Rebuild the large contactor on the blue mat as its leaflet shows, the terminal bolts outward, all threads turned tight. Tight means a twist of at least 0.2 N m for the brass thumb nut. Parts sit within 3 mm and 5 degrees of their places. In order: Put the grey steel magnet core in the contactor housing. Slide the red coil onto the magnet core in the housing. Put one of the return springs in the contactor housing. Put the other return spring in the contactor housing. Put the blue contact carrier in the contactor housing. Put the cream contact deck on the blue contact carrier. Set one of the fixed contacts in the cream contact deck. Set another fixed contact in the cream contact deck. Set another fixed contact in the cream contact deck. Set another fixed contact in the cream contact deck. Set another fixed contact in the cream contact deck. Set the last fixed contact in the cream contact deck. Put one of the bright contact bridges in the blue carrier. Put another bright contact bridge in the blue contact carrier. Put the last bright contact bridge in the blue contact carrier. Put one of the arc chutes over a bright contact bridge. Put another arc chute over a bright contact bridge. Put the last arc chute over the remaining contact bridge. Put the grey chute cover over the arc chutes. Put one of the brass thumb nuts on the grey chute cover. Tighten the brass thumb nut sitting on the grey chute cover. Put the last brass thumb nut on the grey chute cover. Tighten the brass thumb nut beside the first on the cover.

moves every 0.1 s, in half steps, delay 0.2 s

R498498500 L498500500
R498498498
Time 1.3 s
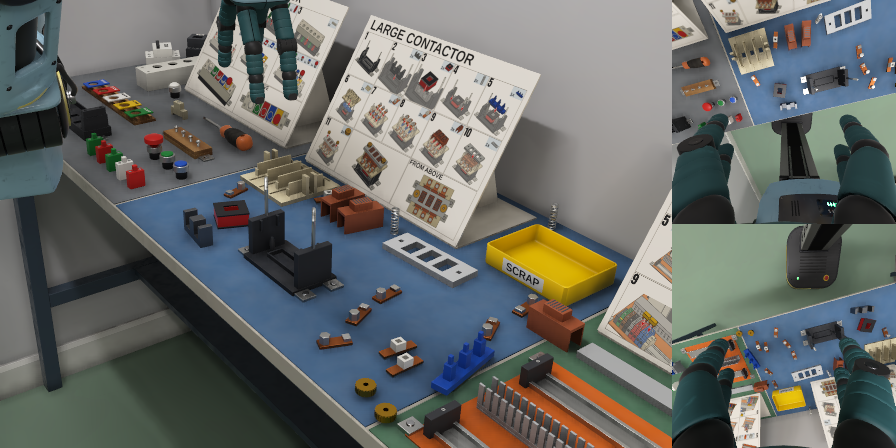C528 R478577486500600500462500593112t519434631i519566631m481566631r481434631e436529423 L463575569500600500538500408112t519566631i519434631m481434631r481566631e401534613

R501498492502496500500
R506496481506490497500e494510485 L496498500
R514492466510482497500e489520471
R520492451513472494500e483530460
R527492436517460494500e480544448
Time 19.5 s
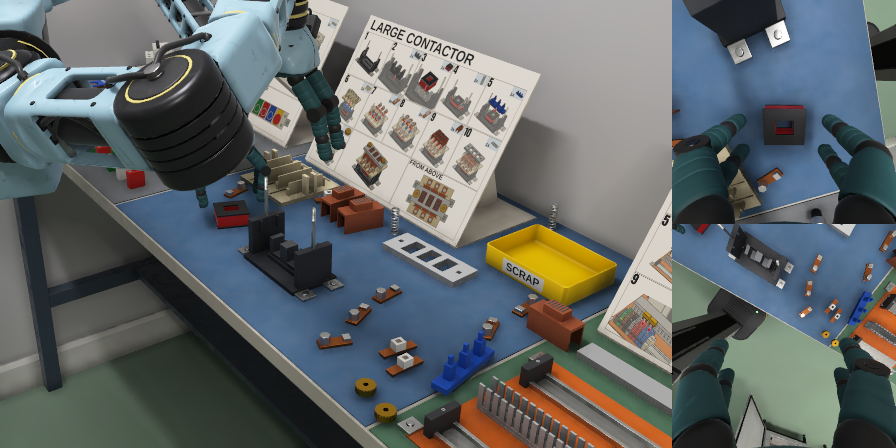C528 R485598491499600500592501461112t519434631i519566631m481566631r481434631e468567420 L459658573502600493403500474078t519547631i519453631m481453631r481547631e411571628

L498538498t500495500i500505500m500505500r500495500
L498524500t500495500i500505500m500505500r500495500
Lt500495500i500505500m500505500r500495500
Lt500495500i500505500m500505500r500495500
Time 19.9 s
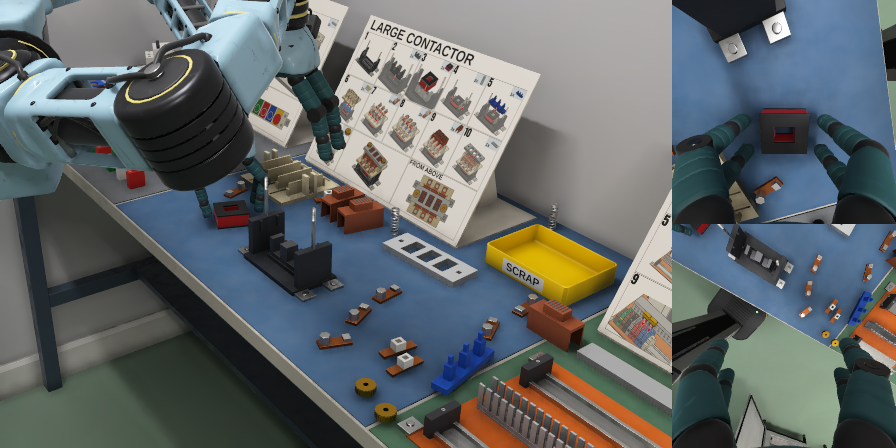C528 R485598491499600500592501461112t519434631i519566631m481566631r481434631e468567420 L459663572502600493403500474066t519540631i519459631m481459631r481542631e413574627

Lt500495500i500505500m500505500r500495500
Lt500495500i500505500m500505500r500495500
Lt500495500i500505500m500505500r500495500
Lt500499500i500505500m500505500r500495500
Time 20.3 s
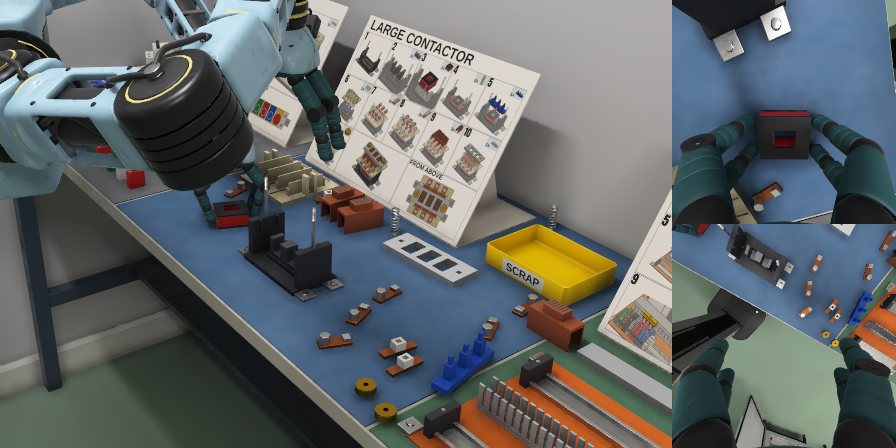C528 R485598491499600500592501461112t519434631i519566631m481566631r481434631e468567420 L459664572502600493403500474055t519535631i519464631m481465631r481536631e413574627

Lt500501500i500501500m500505500r500495500
Lt500495499i500507499m500507499r500493499
L498496500t500483496i500523494m500522494r500477494
L498484500t500473492i500537487m500536487r500463487
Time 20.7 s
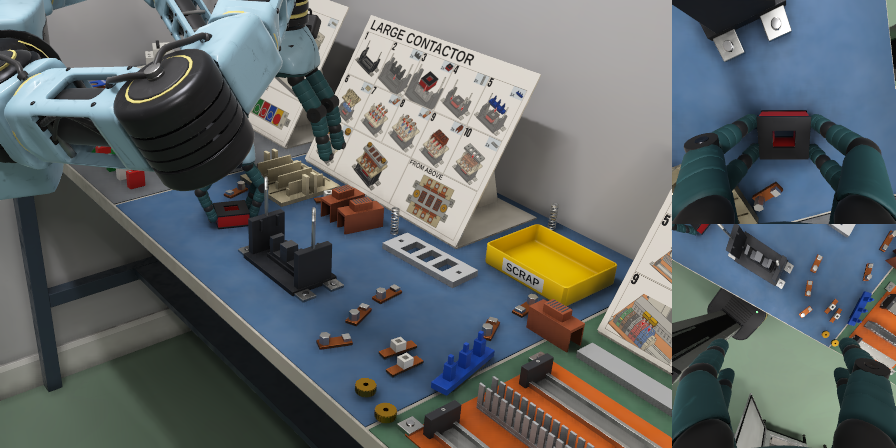C528 R485598491499600500592501461112t519434631i519566631m481566631r481434631e468567420 L459664572502600493403500474052t519534631i519466631m481468631r481533631e413574627

L498464498t500472490i500540483m500540483r500460483
L500430496500498500500t500474491m500540483e492464499
L503396490
L514366478500494498500t500475492
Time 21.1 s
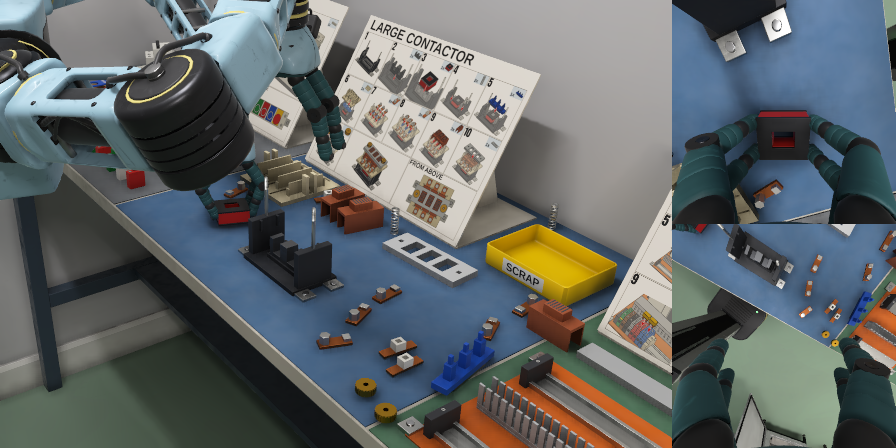C528 R485598491499600500592501461112t519434631i519566631m481566631r481434631e468567420 L459662572502600493403500474046t519530630i519468631m481469631r481530631e412572628

L522350463500490496500
L535352439499482494500
L549362420499476490500e536438447
L562388396499470488500e557442423
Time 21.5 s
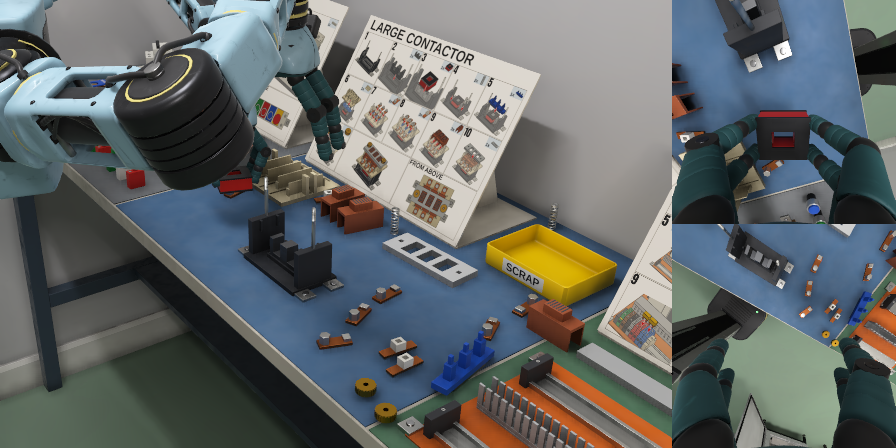C528 R485598491499600500592501461112t519434631i519566631m481566631r481434631e468567420 L461642569504600493405502470046t519530630i519468631m481469631r481530631e411563626

L574416380498466486500e571450403
L579462370500464484500
L579508370500464484500
L565562390500470486500
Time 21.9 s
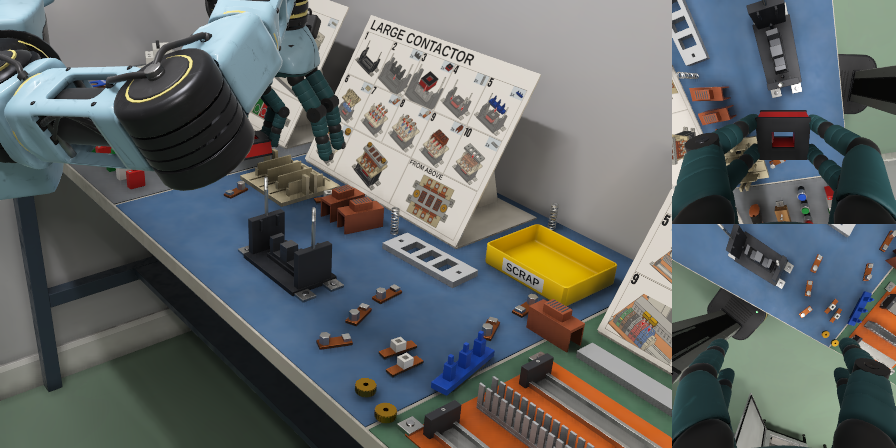C528 R485598491499600500592501461112t519434631i519566631m481566631r481434631e468567420 L472625553510599494411507455046t519530630i519468631m481469631r481530631e421554613

L549604418499476488500
L528622448
L513618472499492494500
L503596490
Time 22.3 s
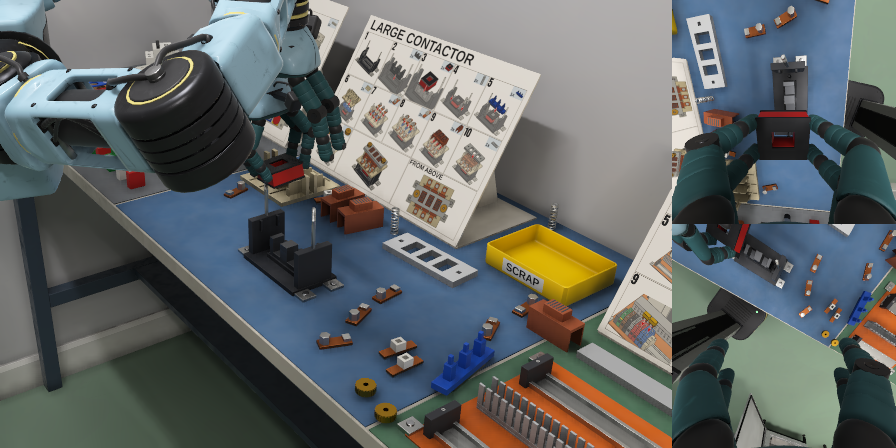C528 R485598491499600500592501461112t519434631i519566631m481566631r481434631e468567420 L482634536517598498420512442046t519530630i519468631m481469631r481530631e432559598

L500570498e514530484
L498542500
hold
hold
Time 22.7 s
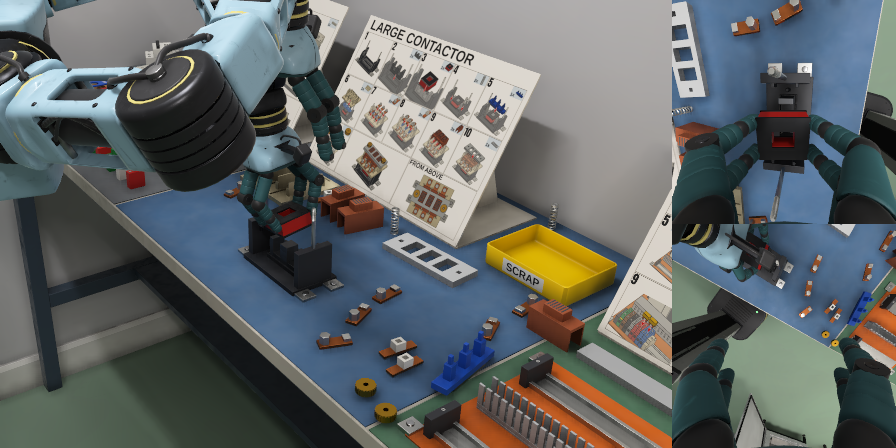C528 R485598491499600500592501462112t519434631i519566631m481566631r481434631e468567420 L484648534519598498421514440046t519530630i519468631m481469631r481530631e435564595

hold
hold
hold
L496500500498500500500
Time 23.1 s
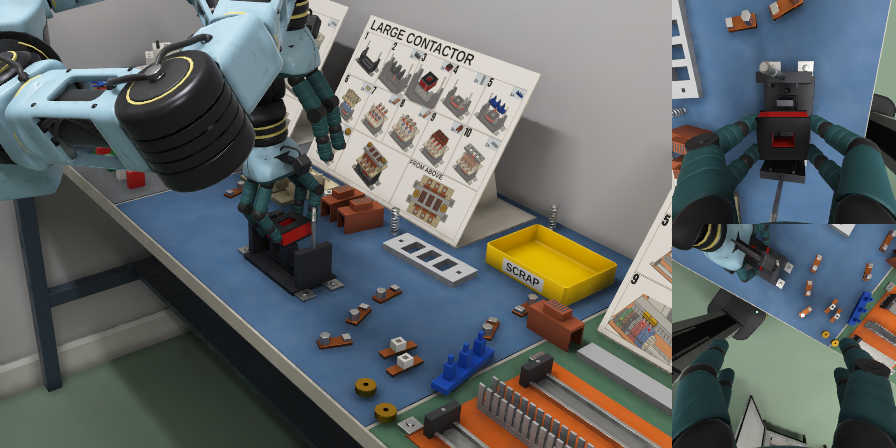C528 R485598491499600500592501461112t519434631i519566631m481566631r481434631e468567420 L484650534519598498421514440046t519530630i519468631m481469631r481530631e435565594

L494504501496498500500
L494510501
L494512501
L496512500
L496510500
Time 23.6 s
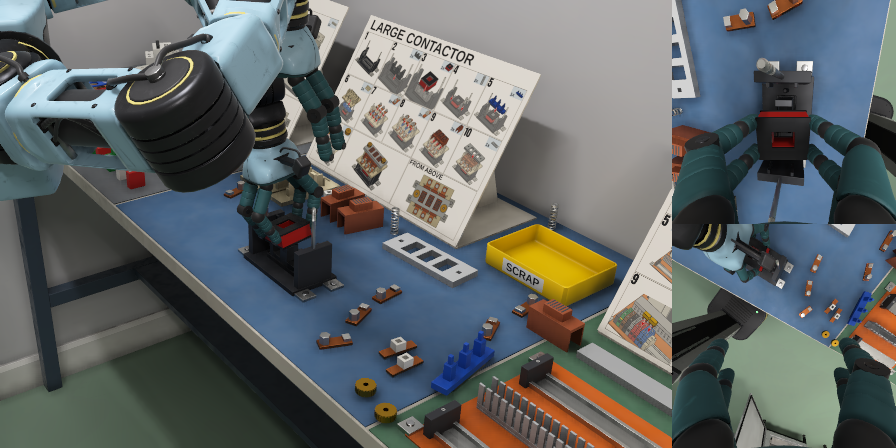C528 R485598491499600500592501461112t519434631i519566631m481566631r481434631e468567420 L483652534519598496422513439046t519530630i519468631m481469631r481530631e435566595

L498506500
hold
L500500502
L500500502
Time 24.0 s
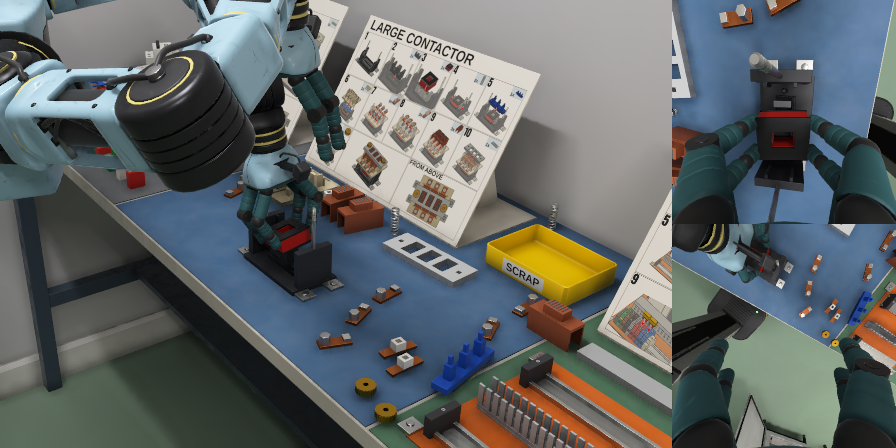C528 R485598491499600500592501461112t519434631i519566631m481566631r481434631e468567420 L483653534519598496422513439046t519530630i519468631m481469631r481530631e435567594

L502500502498500504500
L502504502497500510500
L504506502494500519500
L506508501495500525500
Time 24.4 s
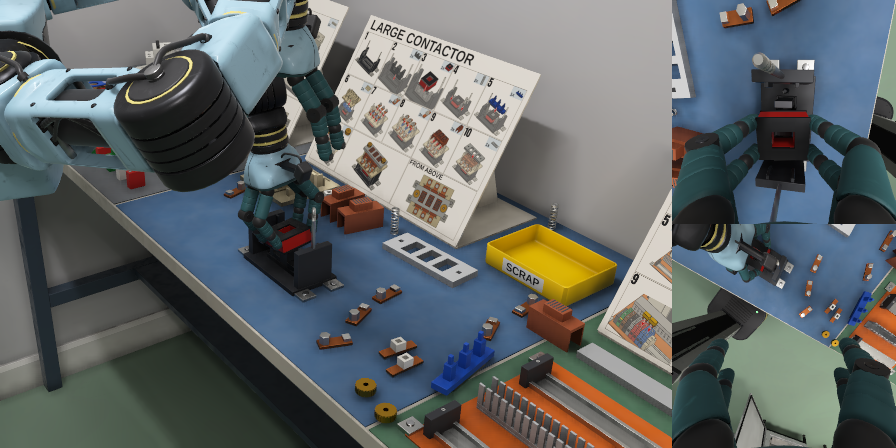C528 R485598491499600500592501462112t519434631i519566631m481566631r481434631e468567420 L484654534517599496422511439045t519530630i519468631m481469631r481530631e436568594

L504508502495500523500
L502510502
L500510500
L498510500
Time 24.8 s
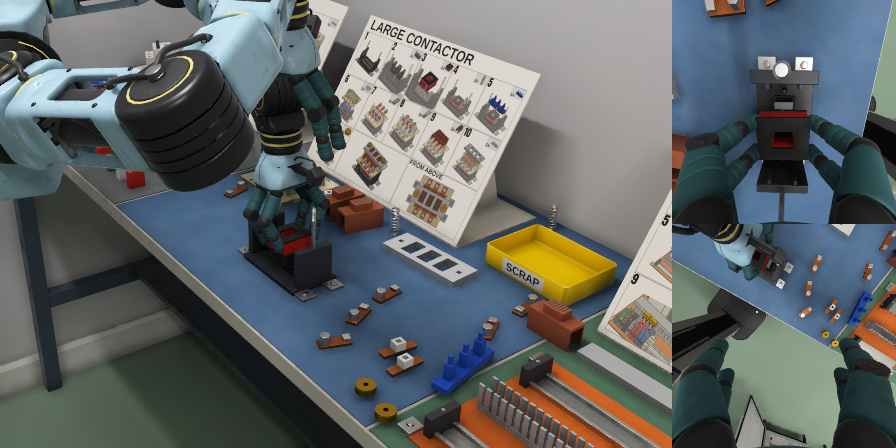C528 R485598491499600500592501461112t519434631i519566631m481566631r481434631e468567420 L485655534505600493421500439046t519530630i519468631m481469631r481530631e437572593

L498512500
L498512500
L498512500
L498512500
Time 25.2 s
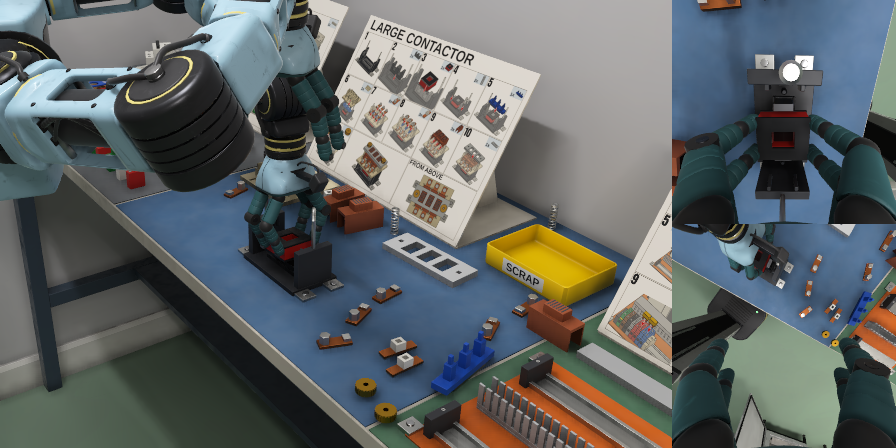C528 R485598491499600500592501461112t519434631i519566631m481566631r481434631e468567420 L485658534504600493421499439046t519530630i519468631m481469631r481530631e437574593

L498510500
hold
hold
hold
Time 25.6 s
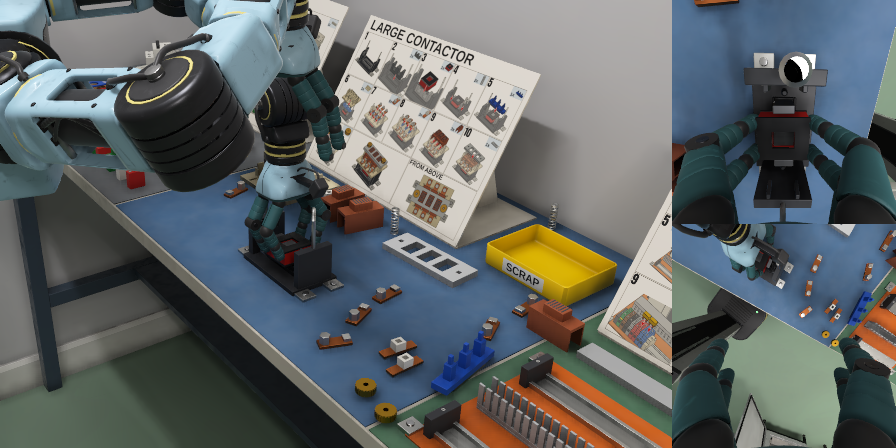C528 R485598491499600500592501461112t519434631i519566631m481566631r481434631e468567420 L485659534504600493421499439046t519530630i519468631m481469631r481530631e437575593

L498502500t500480495i500533489m500534488r500468489
Lt500492498i500513497m500514497r500487497
L496500500t500501500i500499500m500499500r500501500
Lt500503500i500497500m500497500r500503500
Lt500504500i500496500m500496500r500504500
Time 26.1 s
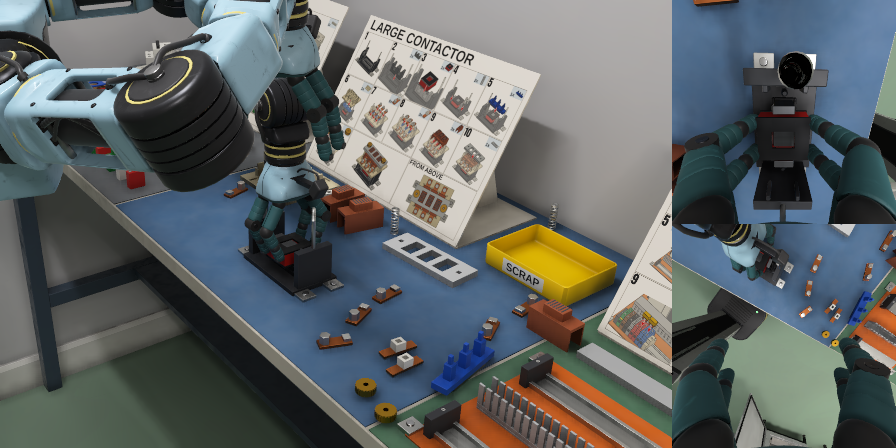C528 R485598491499600500592501461112t519434631i519566631m481566631r481434631e468567420 L485660534504600493421499439048t519531630i519467631m481468631r481531631e437575592

hold
hold
Li500499500r500502500
Lt500501500
